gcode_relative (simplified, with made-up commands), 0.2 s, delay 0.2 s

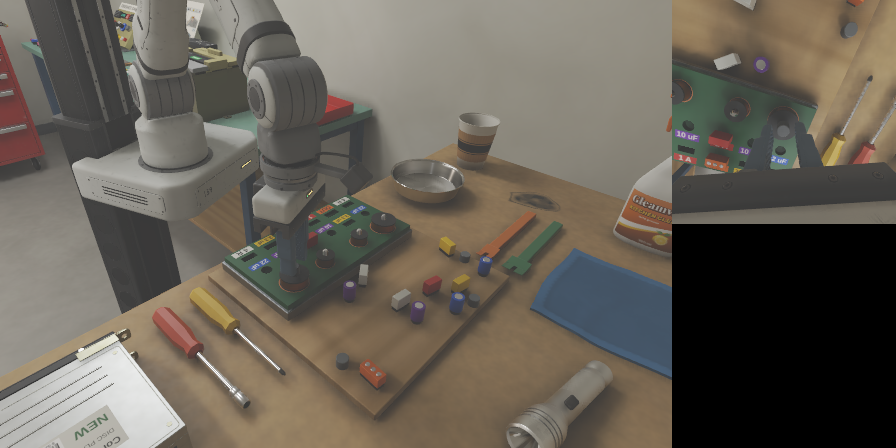R 523 -306 79, 0 0 -100, 3 -100 0, 25. Camera 743 -713 443, -30 77 -55, 92 38 2

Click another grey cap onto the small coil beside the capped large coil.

G91 G1 X31.8 Y-26.1 Z1.3 A0.0 B-0.1 C4.6 S27.8
